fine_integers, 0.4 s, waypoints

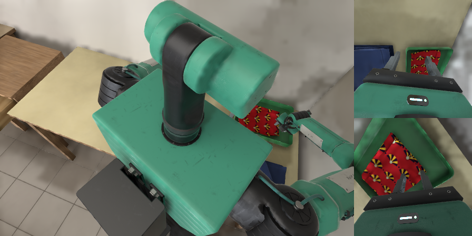R 727 -205 79, 34 14 -93, -14 -97 -20, 40. L 560 35 192, 18 6 -98, 95 26 19, 70. Base. Camera -104 -116 1006, 43 34 -84, 67 -75 4
72738,-20484,7902,-29135,2571,-4993,4013,55986,3462,19176,18357,24077,2402,7036,0,0,0

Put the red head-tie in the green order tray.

73269,-20320,7904,-29602,-1364,-5520,4013,53275,6179,21346,18967,24007,1787,7036,6,-16,-2
